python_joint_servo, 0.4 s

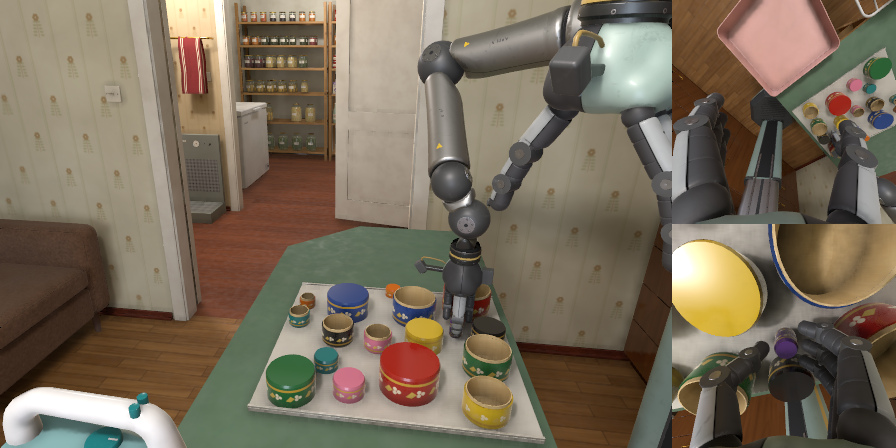R joints 46 80 -101 119 -43 -30 -98, 235 -398 45, -3 -2 -100, -83 -56 4, 36, tips 0 -26 145, 23 24 146, 0 28 147, -23 25 146. L joints 123 -10 -118 69 -70 42 -101, 554 -84 441, 0 0 -100, 0 -100 0, 126, tips 0 76 145, 23 -74 147, 0 -74 147, -23 -74 147. Torso joints 899. Base. Camera 932 54 564, -59 -73 -36, -78 63 0
right.servo_j([0.797, 1.403, -1.771, 2.073, -0.752, -0.526, -1.702])
right.gripper.move(0.036)
right.move_thumb(0.000, -0.026, 0.145)
right.move_index(0.023, 0.024, 0.146)
right.move_middle(0.000, 0.028, 0.147)
right.move_ring(-0.023, 0.025, 0.146)
left.servo_j([2.141, -0.171, -2.053, 1.211, -1.224, 0.726, -1.771])
left.gripper.move(0.126)
left.move_thumb(0.000, 0.076, 0.145)
left.move_index(0.023, -0.074, 0.147)
left.move_middle(0.000, -0.074, 0.147)
left.move_ring(-0.023, -0.074, 0.147)
torso.move(0.899)
base.move(0.000, 0.000, 0.000)

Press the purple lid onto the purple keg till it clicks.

right.servo_j([0.805, 1.481, -1.756, 2.149, -0.741, -0.529, -1.721])
right.gripper.move(0.031)
right.move_thumb(0.000, -0.023, 0.144)
right.move_middle(0.000, 0.025, 0.146)
right.move_ring(-0.023, 0.024, 0.146)
left.servo_j([2.142, -0.171, -2.052, 1.212, -1.224, 0.725, -1.770])
